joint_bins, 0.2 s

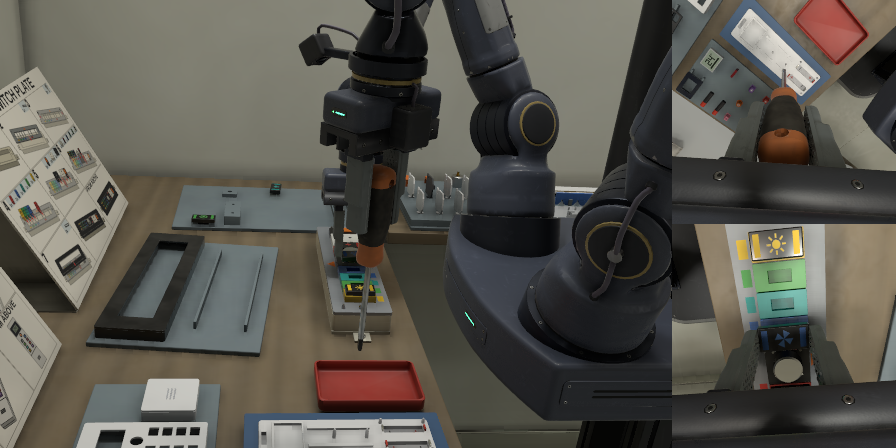R joints -18 26 2 131 -27 30 133, 319 -97 83, 0 12 -99, 100 -1 0, 42. L joints -41 1 -35 106 -19 76 -41, 364 252 281, 0 -1 -100, -79 -61 1, 33. Torso joints 508. Base. Camera 481 869 529, -12 -91 -38, -99 10 7

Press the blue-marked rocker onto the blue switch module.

128 128 128 128 128 128 128 75 128 128 128 128 128 128 128 0 128 128 128 128
